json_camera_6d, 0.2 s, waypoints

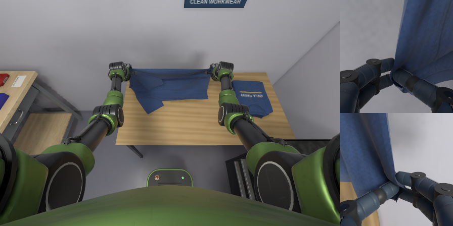R 315 -330 998, -1 -58 81, 0 -81 -58, 0, tips 0 -5 141, 12 7 144, -12 8 145. L -301 -328 997, -1 -58 82, 0 82 58, 0, tips 0 4 140, 12 -9 146, -12 -9 145. Base. Head 0 62. Camera 1003, 0 -46 -89
{"right": {"position": [0.315, -0.330, 0.998], "rotation": [-1.000, 0.008, -0.007, -0.002, -0.812, -0.584], "gripper": 0.000, "thumb": [0.000, -0.005, 0.141], "index": [0.012, 0.007, 0.144], "middle": [-0.012, 0.008, 0.145]}, "left": {"position": [-0.301, -0.328, 0.997], "rotation": [1.000, -0.007, 0.003, 0.004, 0.816, 0.578], "gripper": 0.000, "thumb": [0.000, 0.004, 0.140], "index": [0.012, -0.009, 0.146], "middle": [-0.012, -0.009, 0.145]}, "base": [0.000, 0.000, 0.000], "head": [0.000, 1.083]}

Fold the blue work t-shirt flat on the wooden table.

{"right": {"position": [0.316, -0.327, 1.002], "rotation": [-1.000, 0.004, 0.004, -0.006, -0.818, -0.576], "gripper": 0.000, "thumb": [0.000, 0.017, 0.127], "index": [0.012, -0.013, 0.134], "middle": [-0.012, -0.013, 0.133]}, "left": {"position": [-0.301, -0.325, 1.001], "rotation": [1.000, -0.007, 0.003, 0.003, 0.814, 0.580], "gripper": 0.000, "thumb": [0.000, -0.017, 0.126], "index": [0.012, 0.012, 0.134], "middle": [-0.012, 0.013, 0.133]}, "base": [0.000, 0.000, 0.000], "head": [-0.001, 1.083]}
